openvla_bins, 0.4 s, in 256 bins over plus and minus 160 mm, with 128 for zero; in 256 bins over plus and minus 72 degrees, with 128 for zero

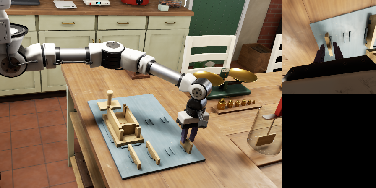R 181 174 1113, -12 86 50, -92 10 -39, 28. Base. Camera 748, 12 -86 -50

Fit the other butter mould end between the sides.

127 136 133 128 128 128 0 128 128 128
